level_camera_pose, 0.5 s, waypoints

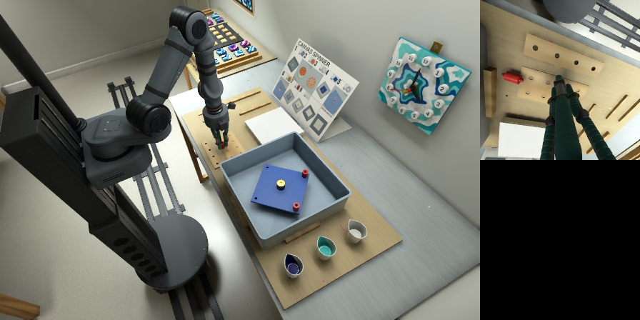R -158 873 812, 0 100 0, -100 0 3, 20. Base. Camera 1737, -7 77 63, 100 9 0
R460718453500600500400500503020 B500500500

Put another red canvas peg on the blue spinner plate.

R462701450500600499400500503013
